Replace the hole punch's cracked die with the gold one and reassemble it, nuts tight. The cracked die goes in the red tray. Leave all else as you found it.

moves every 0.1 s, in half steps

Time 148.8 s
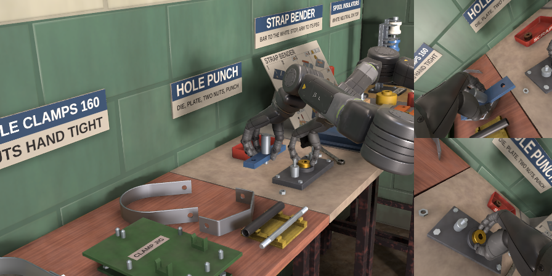C519 R567635596500600500420500560033t515523624i524572626m506571625r490543556l478542551e635576644 L533609543500600500580500440025t515472624i520433625m504432625r488433621l472434609e580571455

R504472501t500498500i500503500m500503500 L517494521
R503456502t500493500i500506500m500506500r500498504l500499503 L526496534
R504442505r500499503 L532498547
R510438521500498500500t500495500r500498507l501498506 L540500559e489486543
R520446542500494500500r500499504l500499503 L546502568e488484552
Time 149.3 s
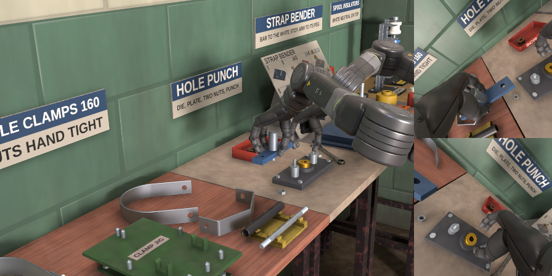C519 R568624598500600500420500559046t515517624i524578626m506577625r490541561l479540555e638571645 L540610554500600500580500440025t515472624i520433625m504432625r488433621l472434609e578569461

R532456571500490500500r500500504 L554502578e487482563
R542464594500488500500t500499500r500500502l500500502 L557504585e489482569
R546472606500486500500r500500502 L558504588e489488576
R546472606500486500500r500500502 L556504586e491492580
R546472606500486500500r500500502l500500502 L555504584t500474490i501516495r500503499e495492585
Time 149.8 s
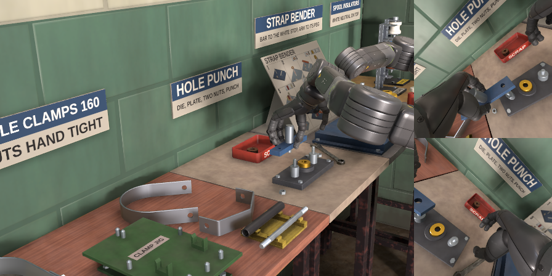C519 R578616622500600500413500550047t515516624i524578626m506578625r490541565l478540558e658571660 L553613575500600500580500440025t515472624i520433625m504432625r488433621l472434609e575566478

R544472605500486500500r500499501 L555504581e501488587
R543472602500486500500r500499501 L552504577e504490581
R540474593500488500500l501499501 L548504569e507494574
R535476578500490500500 L538506556e507498562
R529482562500492500500 L530512541e504506548
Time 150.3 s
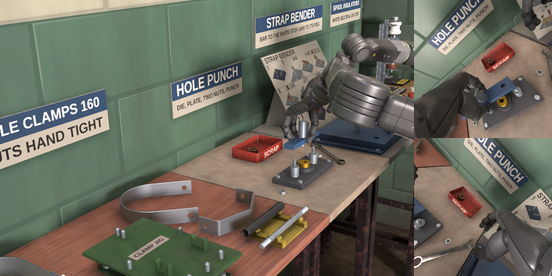C519 R588610646500600499409500541047t515516624i524578626m506578625r490540566l479539560e680576669 L565617593500600500580500440025t515472624i522433625m504432625r488432621l472434609e576564498

R519484541502494501500 L520516525e502508530
R514488526503496499500 L513522513e499512523
R507494512 L507524504e498512513
R502494504 L503520499e498508506
R501498498500500500500 L502510497
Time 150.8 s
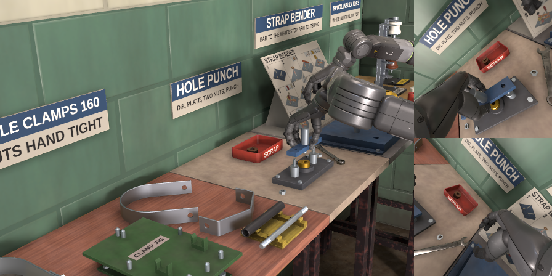C519 R590609652500600500408500538047t515516624i524578626m506578625r490540566l479539560e685577670 L567624596500600500580500440025t515472624i522433625m504432625r488432621l472434609e576567502

hold
hold
L502492497
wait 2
Lt501473490
R500496493 L499492494
hold
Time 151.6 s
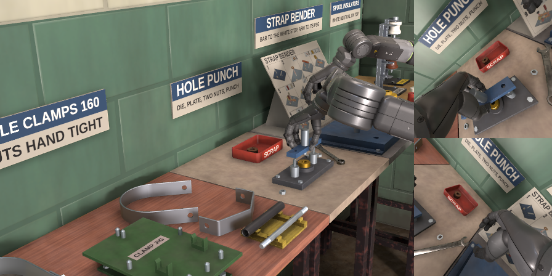C519 R590609652500600500408500538047t515516624i524578626m506578625r490540566l479539560e685577670 L567624596500600500580500440025t515472624i522433625m504432625r488432621l472434609e576567502

L499492494
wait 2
L502492497
Rt500498500i500502500m500499500
Rt500491501i498510501m499485492
Rt500482501i495520500m499474477
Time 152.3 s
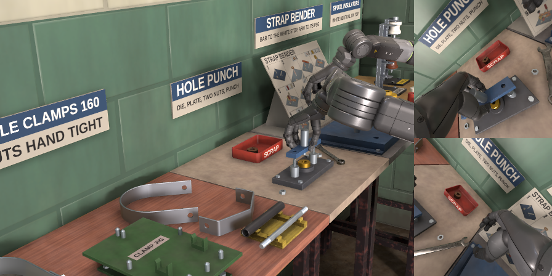C519 R589609651500600500408500538048t515515624i524579626m506577625r490540566l479539560e685577670 L567624596500600500580500440025t515472624i522433625m504432625r488432621l472434609e576567502

Rt500476499i494523498m500469462
Rt500480498i494517497m501481460
Ri496509498
hold
Rm500500496 Lt502474490i499516495
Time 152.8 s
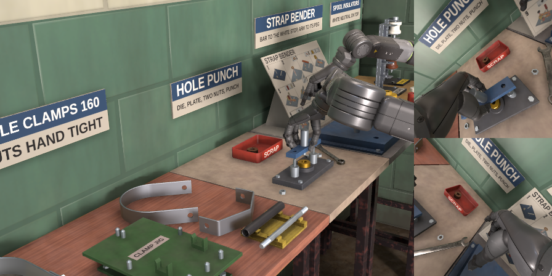C519 R589609651500600500408500538072t515488623i516606624m506544576r490540566l479539560e685577670 L567624596500600500580500440025t515472624i522433625m504432625r488432621l472434609e576567502

Rt500501500i499499500
Rt500506501i499495501 L502494497502500501500
Rt500512501i500490501 L504498498505500503500
Rt500514500i500489500 L505500496507500504500
Rt500513495 L503502495506500506500
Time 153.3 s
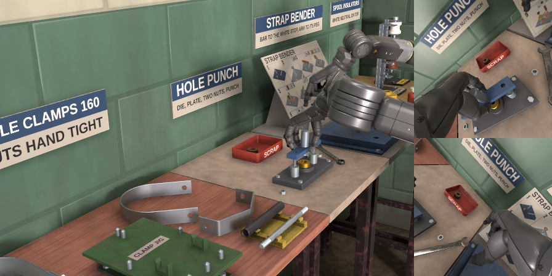C519 R590609651500600500408500538055t515499624i515593626m506544575r490540566l479539560e685577670 L567625596498600502580503440025t516472624i521433625m504432625r488432621l472434609e575568501

Rt500512489i500491491 L502500497
Rt501512484i501488483 L502502497
Rt501510487i501489484 L501500498
Rt501512492i501491490 L502500497
Rt501511497i501490497 L502500497t502473490
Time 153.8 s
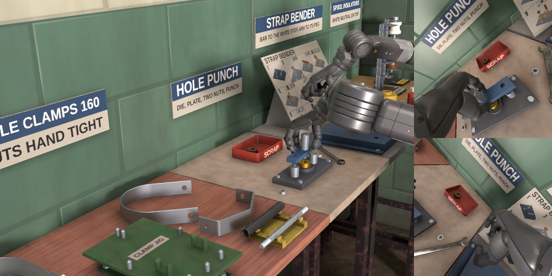C519 R590609651500600500408500538028t516518607i516577608m506544575r490540566l479539560e685577670 L567627596496600504580505440025t515473624i521433625m504432625r487432621l472434609e575569501

Rt500504499i500498499 L502500497
Rt500502499i501497499m500500498r500500499l500501499 L501498498
Rt500498500i501497500m500500499r499500500
Rt500501500r499500500 L502494497502500501500
Rt501503500m500500501r500500501l500500501
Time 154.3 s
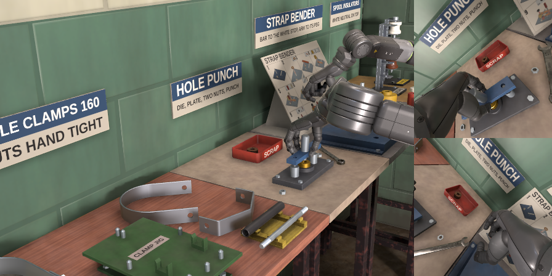C519 R590609651500600500408500538019t517523606i518569608m506544573r490540566l479540559e685577670 L567628596496600504580505440025t515473624i521433625m504432625r487432621l472434609e575569501

Rt500503499i500498499r501500500l500499500 L501492496
Rt500499500i499500500l500499500
Rt500499500i500499500
Rt500504499i500495498m500500498r500500498l501500499
Rt500502500i500499500m500500501r499500500l501500500
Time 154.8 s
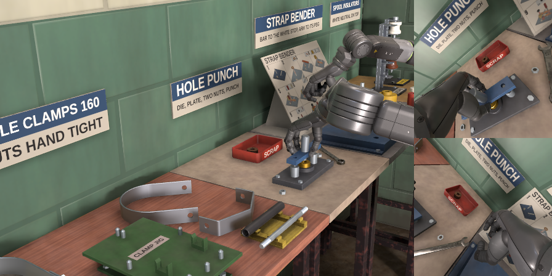C519 R590609651500600500408500538016t517525606i517567607m506544574r491540566l479539559e685577670 L567628596496600504580506440025t516473624i521433625m504432625r487432621l472434609e575569501

Rt500503499i500497499m500500499 L501492498
Rt500499501i499502501m500500501r500500501l500500501
hold
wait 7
L502496497
L502502497
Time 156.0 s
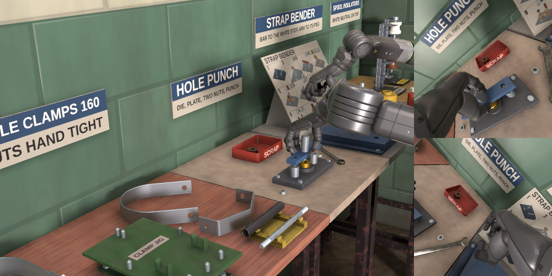C519 R590609651500600500408500538014t517526606i517567607m506543574r490540566l479539560e685577670 L567629596496600504580506440025t515473624i521433625m504432625r487432621l472434609e575570501

L502508497
L501508498
L501506498
L502504497
L502500497
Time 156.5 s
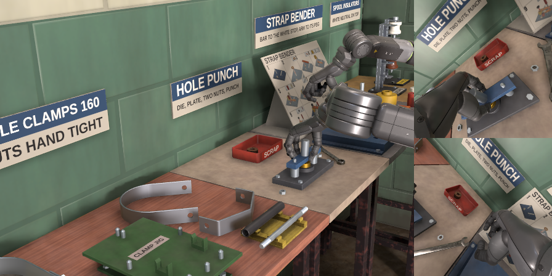C519 R590609651500600500408500538014t517526606i517567607m506543574r490540566l479539560e685577670 L567632596496600504580506440025t515472624i521433625m504432625r487432621l472434609e574571501

hold
hold
L501502498t501486496i499509498m500503499r500502500
L501500498t500501500i500501500m500501500r500501500
L501496496i500499500m500499500r500499500l500499500
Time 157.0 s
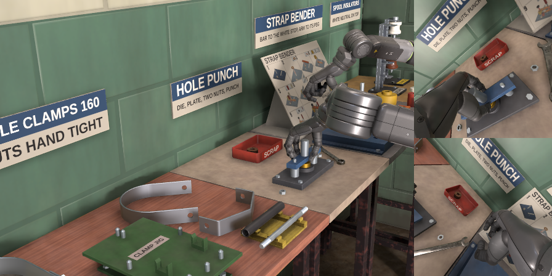C519 R590609651500600500408500538014t517526606i517567607m506543574r490540566l479539560e685577670 L567632596496600504580506440026t515473624i521432626m504432625r487432621l472434609e574572501

L501494496t500501500i500498500m500498500r500498500l500498500
R500502493500504500500 L502486497t500501500i500498500m500498500r500497500l500497500
R500506488500510500500 L502476497t500502500i500497500m500497500r500497500l500496500
R499512483500518500500 L501460498t500510500i500493500m500492500r500492500l500488500e507476500
R497518479500524500500 L499448497i500493500m500492500l500489500e509468497
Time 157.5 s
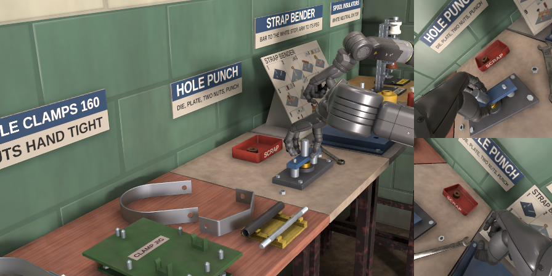C519 R589610650500600500410500544014t517526606i517567607m506543574r490540566l479539560e683577669 L567628596496600504580506440035t516478624i521427626m504427625r487427621l472428610e575569501

R496522473502528501500 L501436496t500507500m500495500
R495528471502534501500 L497434486
R496530466500536500500 L487444465498496499500
R496532466500538500500 L476462441499492497500
R494532465500538500500 L468478417499488497500e496494428
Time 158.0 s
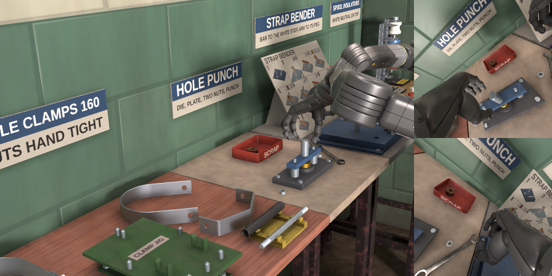C519 R588618643500600500427500568014t517526606i517567607m506543574r490540566l479539560e674576667 L564615590497600503581505442047t515485624i521423626m504422625r487422621l472420609e576563494

R494534465500540500500 L461484403498488499500e500494416
R496532466500540500500 L458486396498486499500e504496410
R496534466500540500500 L459488395497486498500
R495532468500538500500 L459484395497486498500
R496532469500536500500 L459486397497488498500
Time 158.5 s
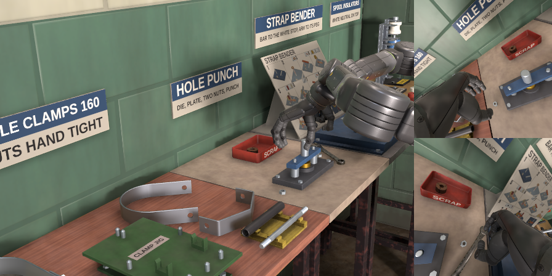C519 R586627635500600500454500589014t517526606i517567607m506543574r490540566l479539560e660576662 L554611565498600502588503452047t515485624i521423626m504422625r487422621l472420609e577563472

R497540475500530500500 L462488401498488496500e516512420
R499546480500522500500 L464488412499488497500e519508431
R499546490500514500500 L471488427498490499500e519504445
R501536496 L477490440498492499500
R503522499 L485494457498494499500
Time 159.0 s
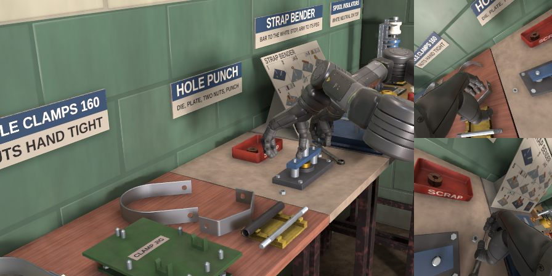C519 R586638631500600500470500595014t517526606i517567607m506543574r490540566l479539560e652581659 L545609544500600501592500460047t515485624i521423626m504422625r487422621l472420609e581566455

L490492472
L495496485
hold
hold
hold
hold
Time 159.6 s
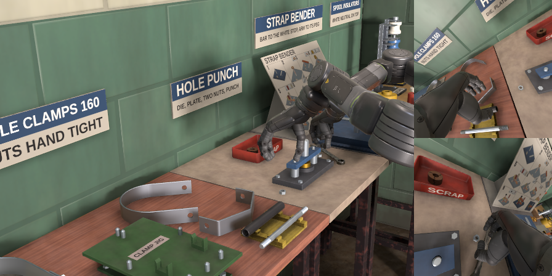C519 R586639631500600500470500595014t517526606i517567607m506543574r490540566l479539560e652581659 L544609540500600500592500461047t515485624i521422626m504422625r487422621l472420609e582567452

hold
hold
R502498501 L503496502
hold
L503496502
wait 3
R503510499
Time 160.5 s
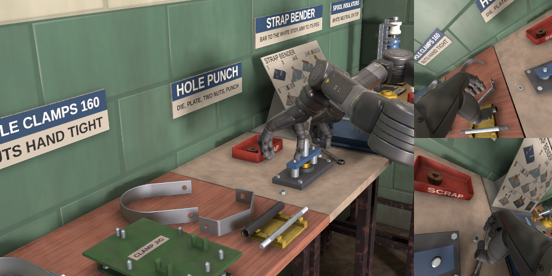C519 R586639631500600500470500595014t517526606i517567607m506543574r490540566l479539560e652581659 L544609541500600500592500461047t515485624i521422626m504422625r487422621l472420609e582566453

R504522501
R503528502
R502526501
R502522501
R503518499
